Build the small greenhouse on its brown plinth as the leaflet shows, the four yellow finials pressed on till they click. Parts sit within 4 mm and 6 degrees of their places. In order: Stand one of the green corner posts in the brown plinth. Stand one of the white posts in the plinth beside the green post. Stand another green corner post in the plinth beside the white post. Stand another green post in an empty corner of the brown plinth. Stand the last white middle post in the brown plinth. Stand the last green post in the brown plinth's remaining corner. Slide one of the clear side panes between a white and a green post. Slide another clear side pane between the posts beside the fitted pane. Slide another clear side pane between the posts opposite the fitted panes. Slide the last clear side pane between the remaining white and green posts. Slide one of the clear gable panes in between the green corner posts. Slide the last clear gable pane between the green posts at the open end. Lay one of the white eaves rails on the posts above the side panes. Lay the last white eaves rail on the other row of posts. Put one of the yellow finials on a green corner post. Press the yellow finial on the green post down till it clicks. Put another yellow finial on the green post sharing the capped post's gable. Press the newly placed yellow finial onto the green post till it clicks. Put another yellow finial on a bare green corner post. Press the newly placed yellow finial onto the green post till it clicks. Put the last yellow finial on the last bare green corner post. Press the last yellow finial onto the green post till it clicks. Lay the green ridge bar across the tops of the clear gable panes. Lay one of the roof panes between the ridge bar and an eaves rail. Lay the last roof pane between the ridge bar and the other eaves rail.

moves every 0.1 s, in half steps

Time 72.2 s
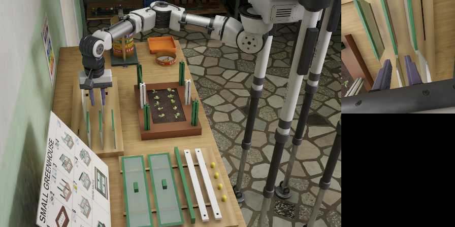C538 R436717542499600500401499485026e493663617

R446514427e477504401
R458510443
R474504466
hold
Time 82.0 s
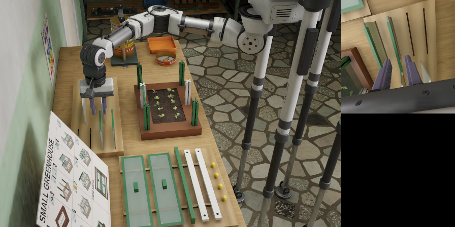C538 R440719534499600500401499485026e491664609

hold
R500522494
R502542490
R502556490e496524493
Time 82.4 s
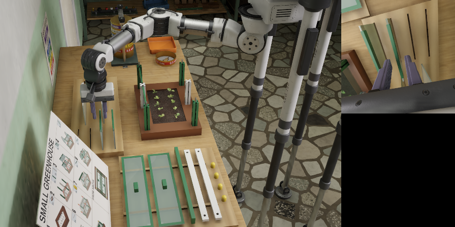C538 R440724533498600500401498485026e491666608

R500548494e499520499
R500530500e499510499
hold
hold
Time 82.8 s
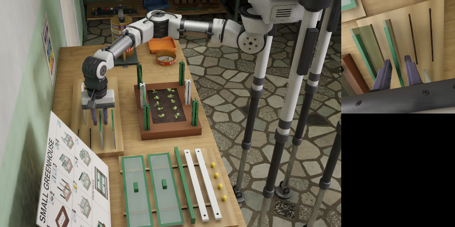C538 R440730532498600500401498485026e491669608

R500498500500498500474
hold
R500500500500500500500
hold
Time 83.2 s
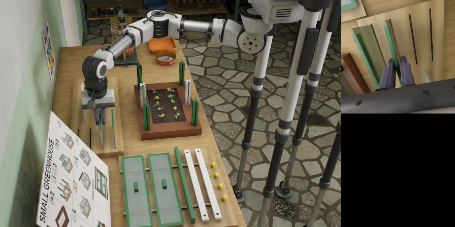C538 R440730532498600500401498485006e491668608

hold
hold
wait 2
R500476500
R500450500
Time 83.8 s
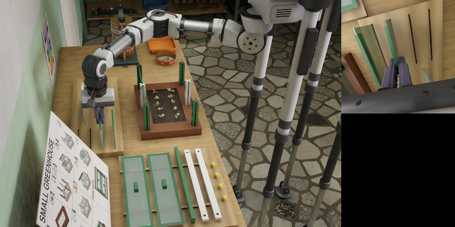C538 R440727532498600500401498485005e491668608

R500418500
R501400499e504452496
R503386500e507442496
R513386505e509438498
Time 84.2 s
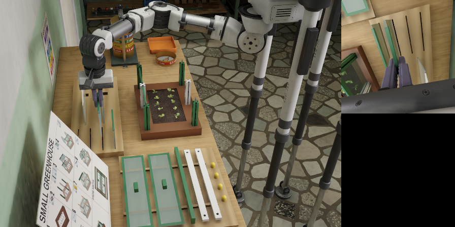C538 R441706533498600500401498485005e492659608

R533398516501498499500e515446519
R555412528501494499500e520452539
R578436537e524464562
R594458544e528476575
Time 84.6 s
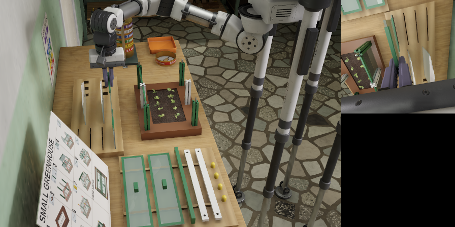C538 R453690538498600500402498482005e495649615

R603476547e531484578
R606486547e535490579
R606488547e537492575
R607486548e539490572
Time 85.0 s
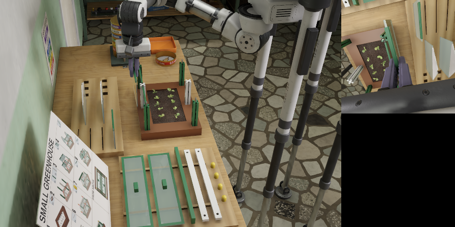C538 R474687548498600500402498482005e502646630

R607486548e541492568
R607486548e544492565
R606488547e546494561
R604488548e547494557
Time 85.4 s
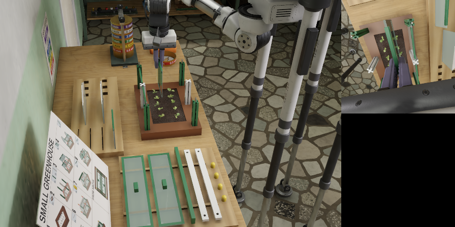C538 R495684558498600500402498482005e511644643

R603492547e546498556
R593500542e542502548
R563518527
R529534511
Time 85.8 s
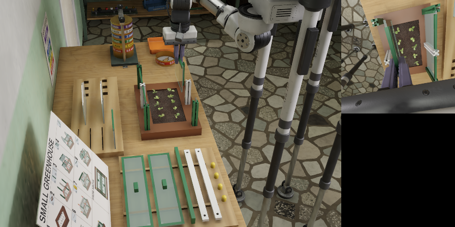C538 R511686565498600500402498482005e519644653

R507530502
hold
hold
hold
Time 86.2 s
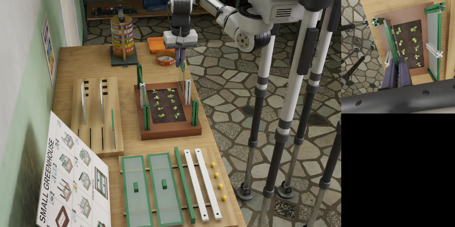C538 R511688565499600500402499482005e519646654

R500500500 B495500500
B484499500
B471498500
B465497500
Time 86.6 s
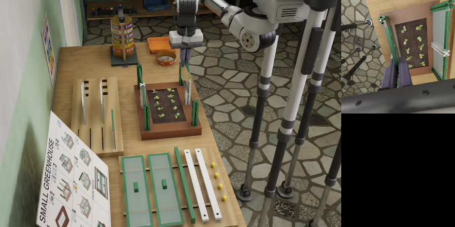C538 R518689567499600500402499482005e524646655

B471498500
hold
hold
hold
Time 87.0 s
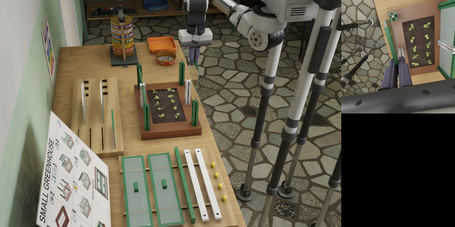C538 R523689568499600500402499482005e532646657

hold
hold
hold
hold
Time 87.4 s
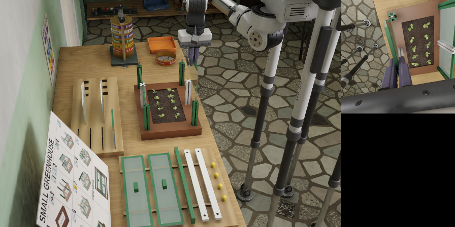C538 R523689568499600500402499482005e531646656

R500512500500504500500
R500522500499506501500
R497528500
R496524498
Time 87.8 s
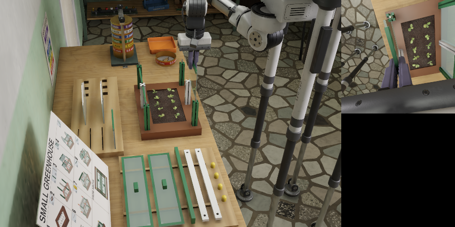C538 R523693568498600500401498485005e531648657

R497514500
R500504500
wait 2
R500500500
R500502500
